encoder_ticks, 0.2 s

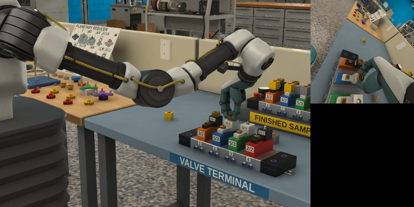R joints 58 22 58 51 -105 -69, 598 -329 114, 0 0 -100, 35 94 0, 18, tips 15 30 124, 24 63 125, 6 64 125, -10 41 57, -21 41 52. Torso joints 354. Base. Camera -461 -1141 513, 65 71 -26, 73 -68 -1
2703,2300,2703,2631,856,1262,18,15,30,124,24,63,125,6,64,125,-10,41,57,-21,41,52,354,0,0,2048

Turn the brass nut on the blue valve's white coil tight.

2602,2316,2875,2613,931,1496,3,17,44,120,23,58,124,5,56,122,-11,42,56,-21,41,51,354,0,0,2048
